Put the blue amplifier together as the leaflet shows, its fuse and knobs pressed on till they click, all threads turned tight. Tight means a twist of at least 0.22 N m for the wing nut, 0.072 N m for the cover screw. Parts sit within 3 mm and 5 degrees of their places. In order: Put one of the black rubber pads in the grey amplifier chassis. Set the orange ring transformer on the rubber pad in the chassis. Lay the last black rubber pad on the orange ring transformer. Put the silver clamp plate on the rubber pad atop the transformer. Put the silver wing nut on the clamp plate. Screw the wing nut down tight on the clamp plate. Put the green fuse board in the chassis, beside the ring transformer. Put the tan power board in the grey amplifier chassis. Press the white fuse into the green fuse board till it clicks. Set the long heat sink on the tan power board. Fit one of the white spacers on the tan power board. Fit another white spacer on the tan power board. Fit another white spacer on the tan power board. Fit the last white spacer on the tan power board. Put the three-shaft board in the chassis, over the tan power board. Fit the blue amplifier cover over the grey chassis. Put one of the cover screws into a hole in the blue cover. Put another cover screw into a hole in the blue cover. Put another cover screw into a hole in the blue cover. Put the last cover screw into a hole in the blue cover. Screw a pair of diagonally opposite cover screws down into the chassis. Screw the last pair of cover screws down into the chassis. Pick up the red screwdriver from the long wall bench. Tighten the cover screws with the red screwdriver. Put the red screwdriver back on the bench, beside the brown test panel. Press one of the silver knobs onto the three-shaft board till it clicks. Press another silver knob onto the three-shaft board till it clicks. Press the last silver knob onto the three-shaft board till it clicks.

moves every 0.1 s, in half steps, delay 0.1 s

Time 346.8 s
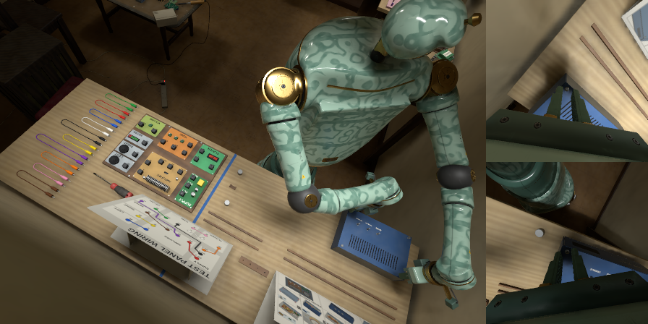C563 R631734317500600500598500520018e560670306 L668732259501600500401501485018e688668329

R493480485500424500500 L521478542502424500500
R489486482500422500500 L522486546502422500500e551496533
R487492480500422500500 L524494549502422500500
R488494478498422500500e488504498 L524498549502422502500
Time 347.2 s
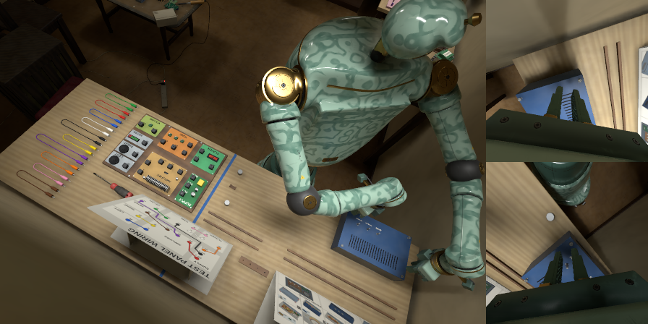C563 R629730314501600500572499570018e558669304 L672728268501600499424500435018e699668337

R488496476498422502500e488506500 L524500549502422502500
R488498478500422502500 L524500549502422500500
R488498478500422500500 L524502549502422500500
R488500476498422500500 L524500549502422500500
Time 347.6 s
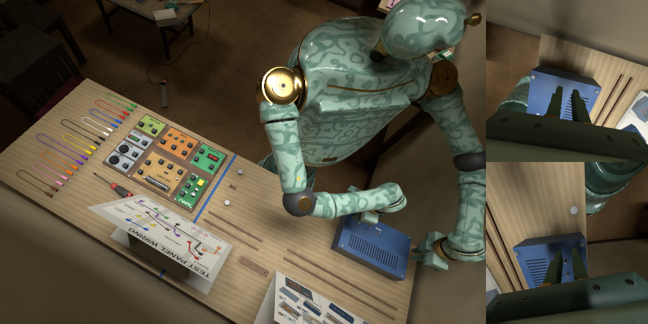C563 R627729309500600500522500598018e555670304 L678728278501600500472500404018e708667345

R488500476498420500500 L524500549502422500500
R488500478500420500500 L524500549500424500500
R488502478500422500500 L524500549500424500500
R488502476498422500500 L524500549502422502500
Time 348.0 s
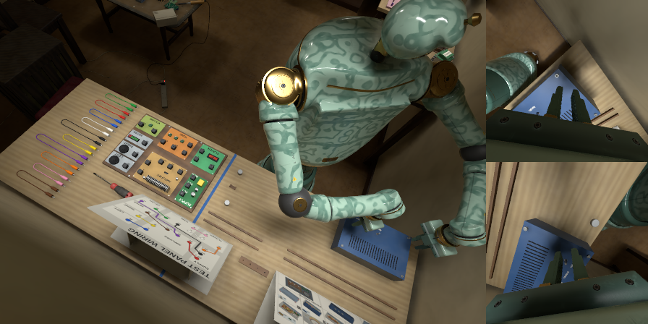C563 R624729303500600500463500593018e552670303 L683728288501600499529499404018e715665354

R488500476498422500500 L524500547502422502500
R488502478500422500500 L524500547502424500500
R488502478500422500500 L524498549500422500500
R488502476498422500500 L524498549500422500500
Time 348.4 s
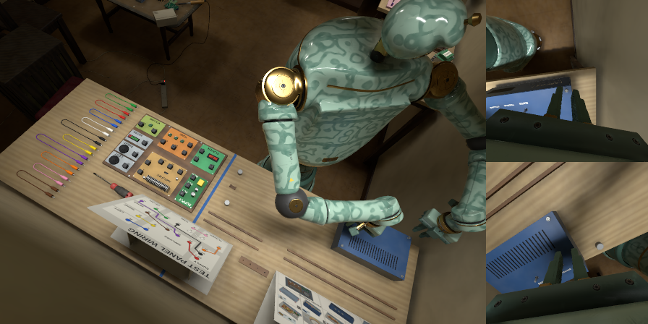C563 R622730298500600501418500557018e550670303 L688728298501600500577499436018e722662364

R488502476498422500500 L522498546502424500500
R488502478500420500500 L524500549502424502500
R488502478500420500500 L524500549500422502500
R490502478500422498500 L524500547500422500500
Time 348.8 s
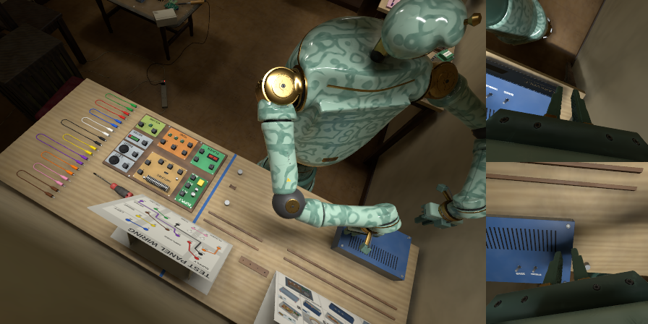C563 R619730293500600500400500502018e548670302 L693728309500600500599500488018e727657373

R490502478498422498500 L522500546500424500500
R488502478498422500500 L522500548502424500500
R488504478498422500500 L524498549502422500500
R488504478500422500500 L524498547500422502500
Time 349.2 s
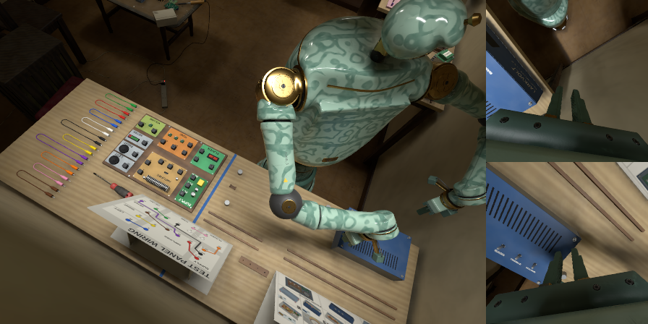C563 R617731288500600500415500447018e546671302 L698728319501600500590499544018e730651382

R488506478500422500500 L524500547500424502500
R489508480498426500500 L521500542500424500500
R494506489498454500500 L507502517500428500500
R497502495500484500500 L489504484500438500500
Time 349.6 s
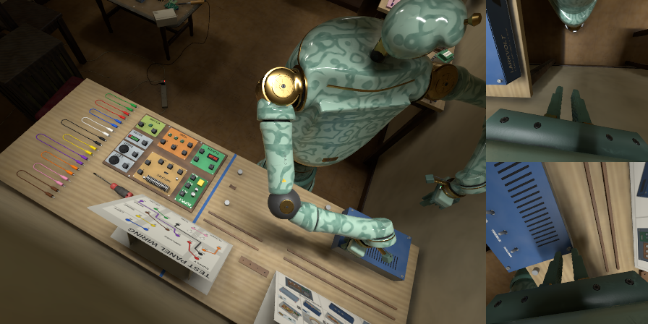C563 R614733284500600500455500411018e545671302 L703728328501600500551500586018e731645388

L469506446500462500500
L455506417
L447506406
L447506406
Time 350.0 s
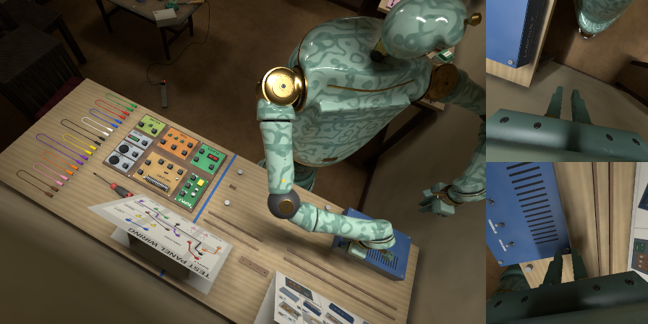C563 R614733283500600500457500410018e545671302 L696729315500600500530500595018e727657375

L452506413
L456506424
L466510439
L477512457
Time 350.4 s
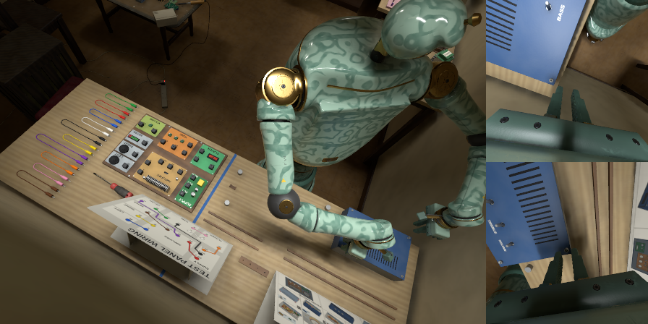C563 R614733283500600500457500410018e545671302 L686731297501600500530500595018e718665359

L487506480
hold
L500500500
hold
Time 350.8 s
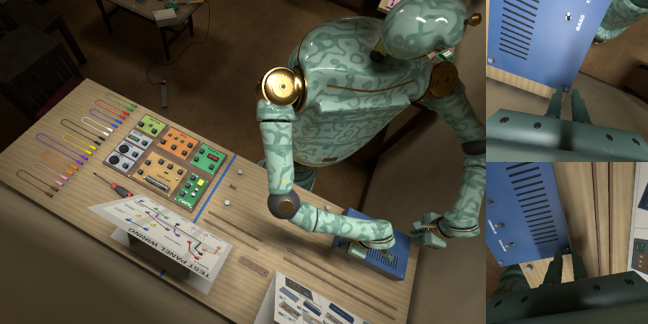C563 R614733283500600500457500410018e545671302 L684732293501600500530500595018e716666357

R500502500500500500497 L500502500
R500510502 L500510500502500502500
R500520502 L502522498
R500524502 L502524498
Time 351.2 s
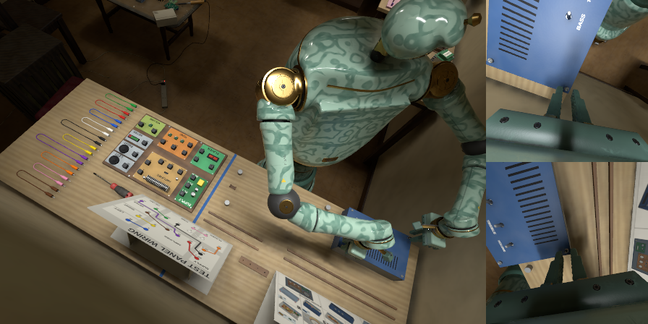C563 R614734283500600500457500410015e546672303 L684734293500600500530500595018e716667356

R500522500 L500520500
R500514500 L498514500
R500508500 L500510502
R500504502 L500506502
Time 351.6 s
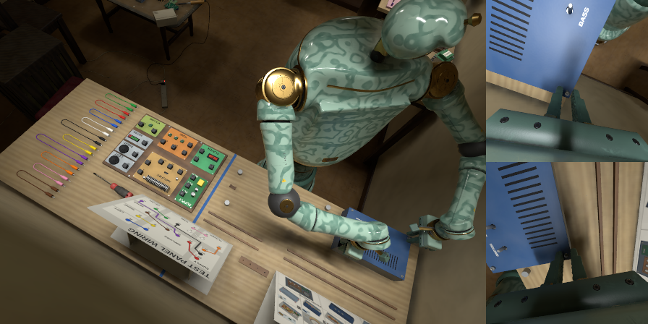C563 R614738283500600500457500410015e546674304 L684738292500600501530499595017e715668356

hold
hold
R500500502500510500485 L500502502500512500482
R500498502500528500500 L500498502500528500500
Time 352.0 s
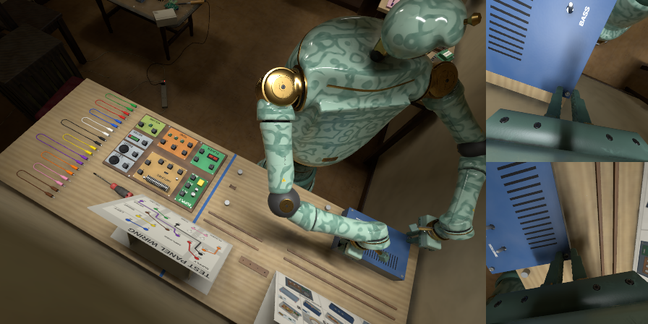C563 R614738283500600500455500411013e546674304 L684738293500600500533500594008e715668357

R500498500500562500500 L500498500500560500500
R500498500500592500500e501506506 L500498500500592500500
R500498500500606500500 L500498500500606500500
R500498500500610500500 L500498500500610500500
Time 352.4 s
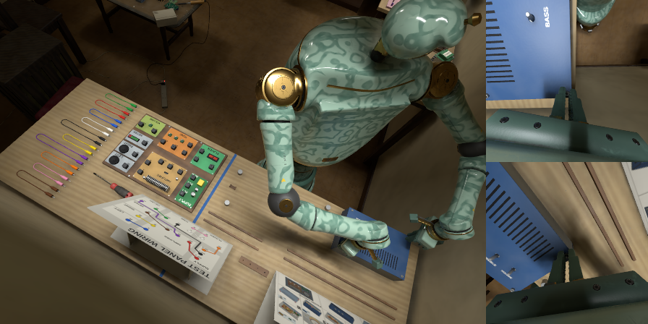C563 R614738284500600500412500452008e546675305 L684738293500600501581500559008e715668356

R500498498500610500500 L500498500500610500500
R498498498500610500500 L500498500500610500500
R498498498500610500500 L500498500498610500500
R498498498500610500500 L500498500498610500500
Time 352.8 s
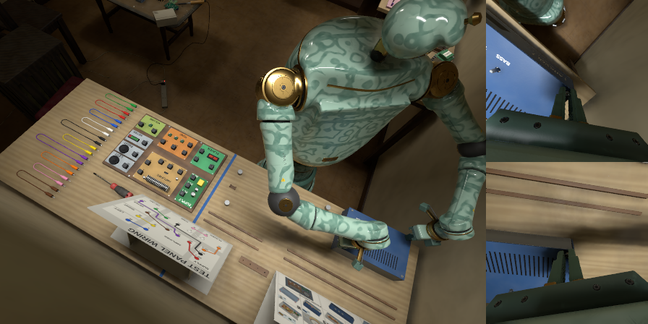C563 R614738284500600500405500531008e547675305 L684738293500600500598500481008e715668356

R498498500500610500500 L500498500500610500500
R498498500500610500500 L500498500500610500500
R498498500500610500500 L500498500500610500500
R498498500500610500500 L500498500500610500500
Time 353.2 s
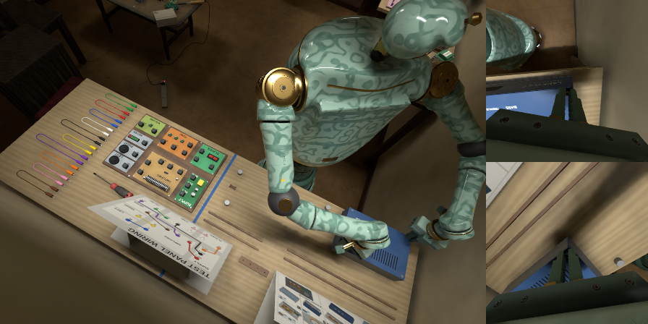C563 R615738284500600499458500591008e547676306 L684738293500600501553501415008e715669356

R498498500502610500500 L500498500500610500500
R498498500502610500500 L500498500498610500500
R498498500500610500500 L500498500498610500500
R498498500500610500500 L500498500500610500500
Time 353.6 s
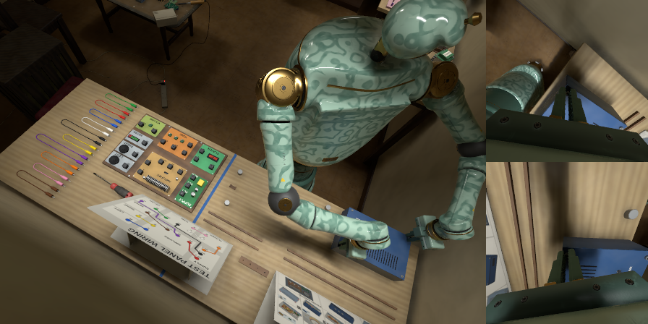C563 R615738283500600500537501593008e547676306 L684738293500600501475501403008e715669357

R498498500500610500500 L500498500500610500500
R498498500500610500500 L500498500500610500500
R498498500500610500500 L500498500500610500500
R498498500500610500500 L500498500500610502500
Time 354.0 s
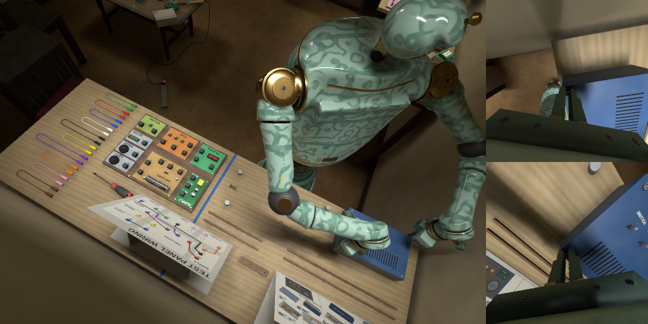C563 R614738283499600499593501536008e547677307 L684738293501600501412501452008e714669356

R498498502500610498500 L500498500500610502500
R498498502500604498500 L500498500498604500500
R498498502502566500500 L500498500498566500500
hold
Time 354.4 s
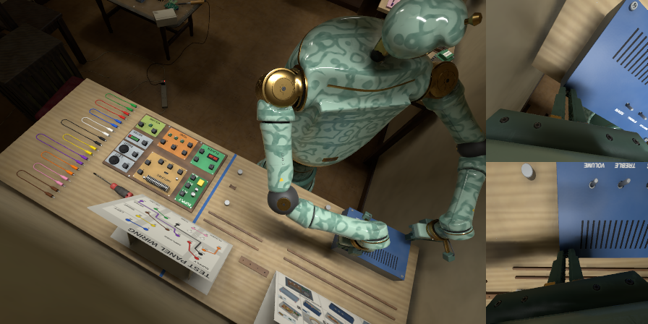C563 R614738283500600500595500468008e547678308 L684738293500600501402500519008e714669357

R500498500500502500500
hold
R498498500500500500500 L500498500500500500500
hold
R498498500500498500510 L500498500500498500510
R498498500500488500508 L500498500500488500508
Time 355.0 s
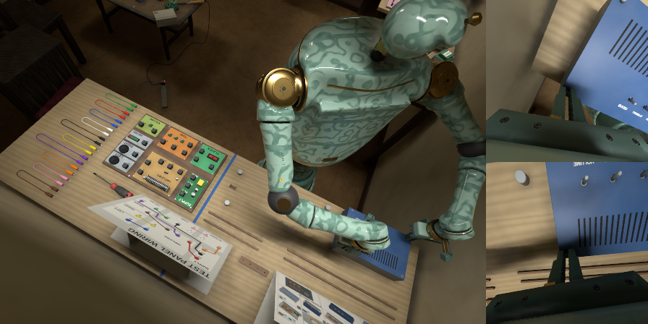C563 R614738283500600500594500467011e547678307 L684738293500600501402500520008e714669357

R500498502500474500500 L500498500500474500500
R500500502498440500500 L500500502500440500500
R500500502498408500500 L500500502500408500500
R500498502500392500500 L498500502500392500500
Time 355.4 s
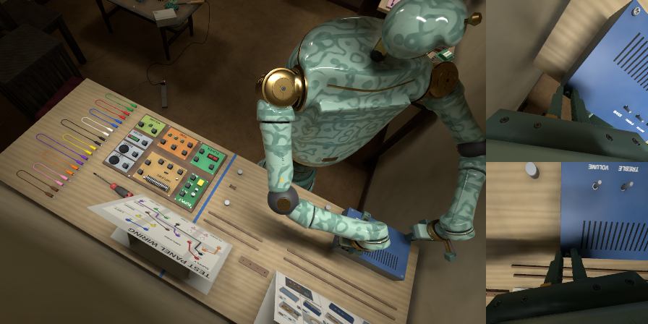C563 R614738283500600499600500499016e547678307 L684738293500600501401500488016e715669357

R502498500500390500500 L498500500500390498500
R500500500500390500500 L500500500500390500500
R500500500500390500500 L500498500500390500500
R500498500498390500500 L500498502502390500500
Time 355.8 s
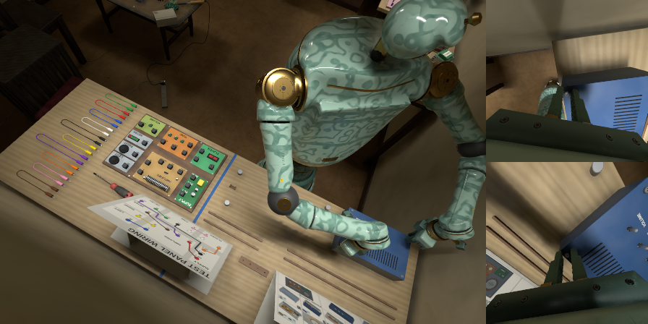C563 R614738283500600500569500572016e547677306 L684738292500600500441500419016e715668357

R500498502498390500500 L498498502502390500500
R498498502500390500500 L500500500500390500500
R500500500500390500500 L500500500500390500500
R500500500500390500500 L500500502500390500500
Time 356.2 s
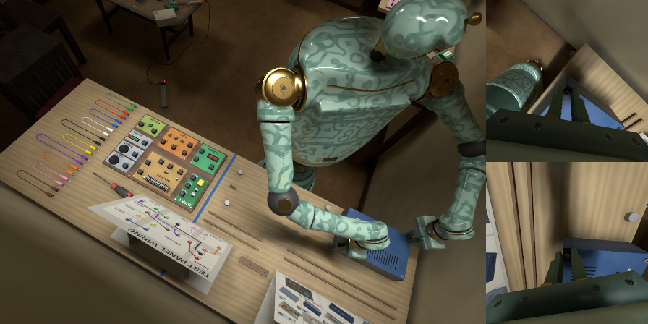C563 R614738283500600500494500600016e546676306 L684738292500600500519500402016e715668356

R500500502498390500500 L500498502500390500500
R500498502498390500500 L500498502502390500500
R500498500498390500500 L500498500502390500500
R500498500500390500500 L500500500500390500500
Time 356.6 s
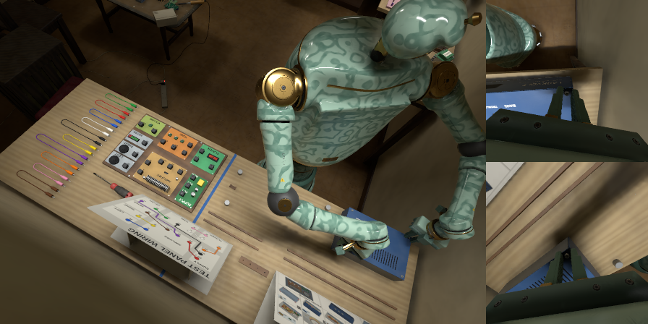C563 R614738283500600500423500564016e546675305 L684738293500600501585500447016e715668356

R500500500500390500500 L500500500500390500500
R500500500498390500500 L498498502500390500500
R500498500498390500500 L498498502500390500500
R500498500500392500500 L500498500500392500500
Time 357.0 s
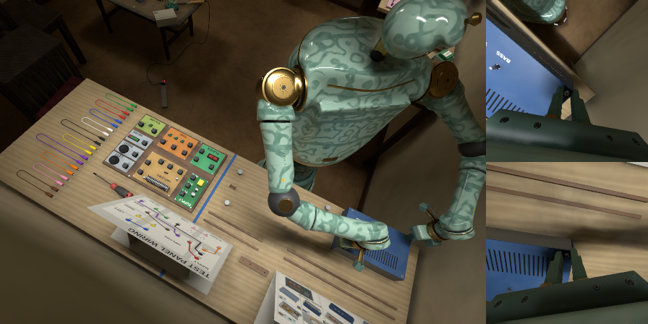C563 R614738283500600500401500487016e546674305 L684738293500600500597500526016e715668356

R500500502500390500500 L500500500502392500500
R500500502500390500500 L500500500502390500500
R500498500498398500500 L500498500500396500500
R500498500500436500500 L500500500500436500500
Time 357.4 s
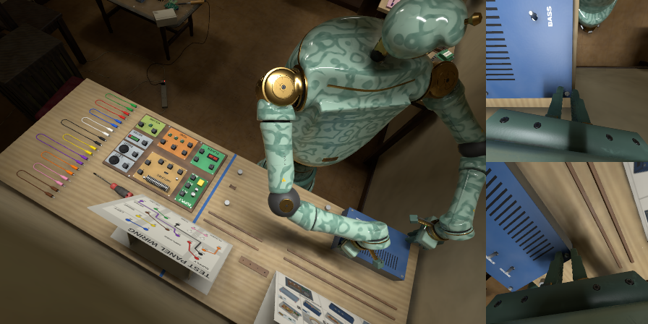C563 R614738283499600500441500419016e547674304 L684738293500600501548499588016e715668356

R500500502500476500500 L500500502500476500500
R500500502
hold
R500498500500504500484 L500498500500504500484
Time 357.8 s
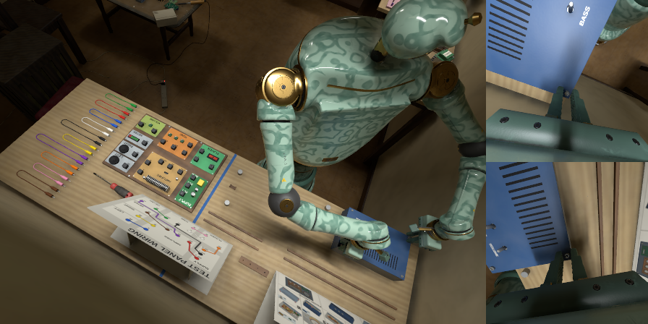C563 R614738283500600500458500409016e546674304 L684738293500600501530499595016e715668356

R500498500500512500500 L500498500500512500500
R500498500500526500500 L500498500498528500500
R500498500500560500500 L500498500498560500500
R500498500500592500500 L500498500500592500500
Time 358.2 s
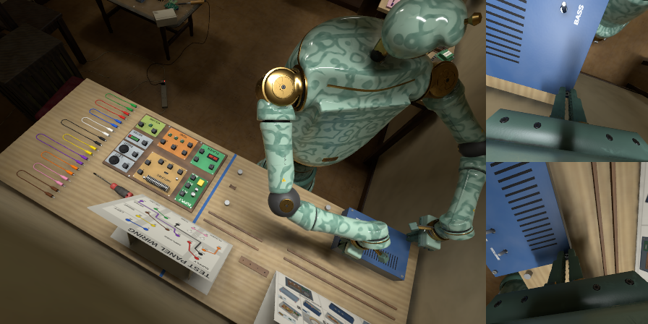C563 R614738283499600500445500417008e547674304 L684738293500600500545500590008e715668356

R500498500500608500500 L500498500500608500500
R498498500500610500500 L500498500500610500500
R498498500500610500500 L500498500500610500500
R498498500500610500500 L500498500500610500500
